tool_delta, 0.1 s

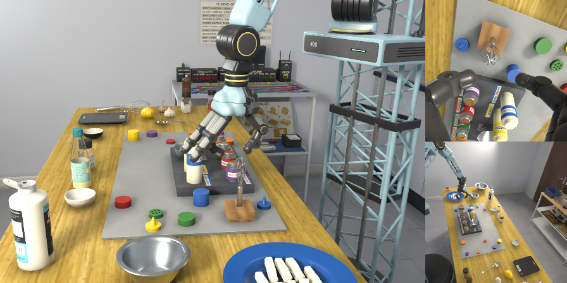R 62 372 1052, 0 100 0, -93 0 -37, 54, tips 0 -39 162, 30 122 160, 0 38 164, -30 124 157. Base. Camera 1455, 1 31 95, 100 -2 0

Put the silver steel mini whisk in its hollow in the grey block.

R520495523500500501499t500500500i500504497m500500500r500501500 B500500500
